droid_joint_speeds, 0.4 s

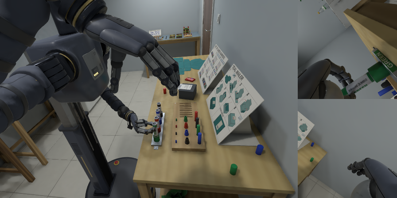R joints 102 84 -58 119 -89 98 -146, 410 -380 519, 0 0 -100, 100 0 0, 96, tips 15 -12 123, 21 106 124, 4 106 125, -13 107 122, -28 104 102. L joints -24 14 -43 107 19 11 -115, 350 -41 108, 100 -6 -1, 6 100 -1, 17, tips 15 -30 124, 24 -62 126, 7 -63 125, -10 -42 56, -22 -42 51. Torso joints 779. Base. Camera 475 -653 657, -17 84 -52, 98 12 -13

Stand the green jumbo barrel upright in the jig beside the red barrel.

[0.00, 0.00, 0.00, 0.00, 0.00, 0.00, 0.00, 0.00, 0.000, 0.000, 0.000, 0.000, 0.000, 0.000, 0.000, 0.000, 0.000, 0.000, 0.000, 0.000, 0.000, 0.000, 0.000, 0.04, 0.01, -0.02, -0.09, 0.00, 0.07, 0.03, 0.98, 0.000, 0.000, 0.000, 0.000, 0.000, 0.000, 0.000, 0.000, 0.000, 0.000, 0.000, 0.000, 0.000, 0.000, 0.000, 0.000, 0.000, 0.000, 0.000]
